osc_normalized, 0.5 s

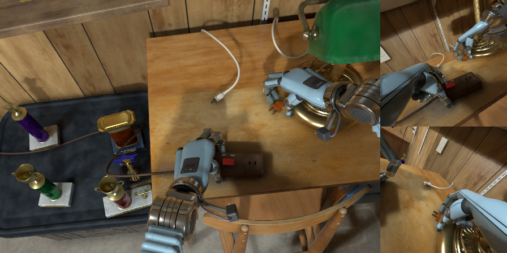R 528 -358 16, 2 9 -100, 98 -22 0, 36, tips 16 62 127, 25 115 127, 7 115 127, -9 63 72, -20 61 63. L 553 -138 24, -24 -19 -95, -61 79 -1, 48, tips 16 -56 128, 25 -120 127, 7 -120 127, -9 -63 64, -21 -61 56. Camera 366 89 794, 34 -30 -89, -76 -64 -8

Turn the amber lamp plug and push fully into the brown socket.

[0.000, 0.000, 0.000, 0.000, 0.000, 0.000, 0.61, 0.004, 0.051, 0.008, 0.000, -0.054, 0.000, 0.000, -0.050, 0.002, 0.000, 0.000, 0.000, 0.000, 0.000, 0.000, 0.000, 0.000, 0.000, 0.000, 0.000, 0.000, 0.41, -0.004, -0.027, -0.009, -0.001, 0.013, -0.005, -0.003, 0.013, -0.006, 0.003, -0.003, -0.011, -0.004, 0.002, -0.009]
